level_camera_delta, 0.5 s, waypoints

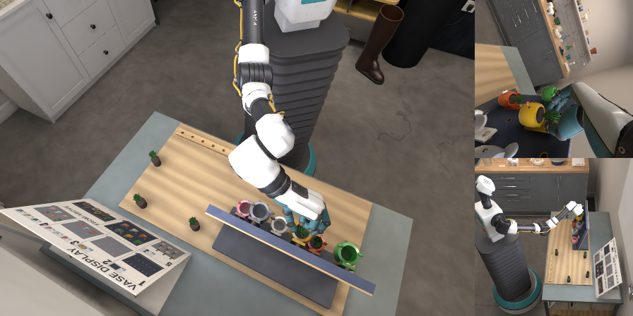R 149 626 181, 10 88 -47, 98 -15 -8, 24, tips 14 25 124, 24 61 125, 6 66 126, -11 43 56, -22 42 51. Base. Camera 914, -1 86 50, 100 1 0

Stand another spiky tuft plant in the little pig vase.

R499500500500500500524t500490500i500517500m500513500r501497507l500498506 B500501500
